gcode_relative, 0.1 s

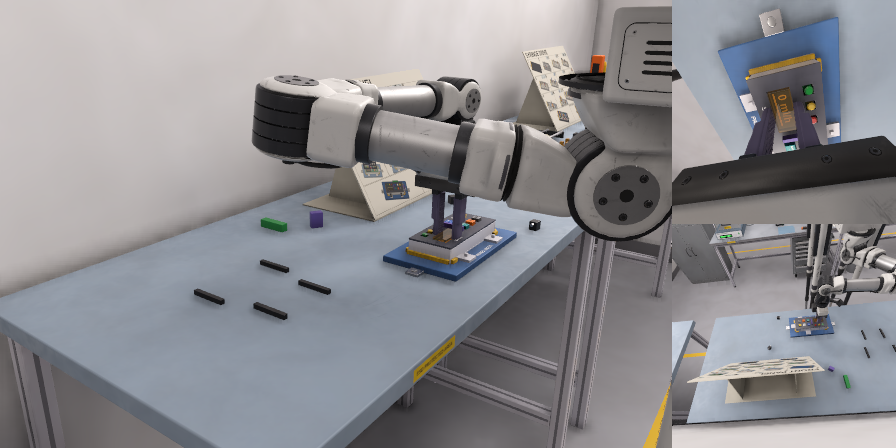R 538 -229 53, 0 0 -100, 100 -2 0, 25. Base. Camera 101 680 416, 56 -76 -34, -80 -60 0

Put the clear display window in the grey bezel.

G91 G1 X0.0 Y0.0 Z0.0 A0.0 B0.0 C0.0 S38.7
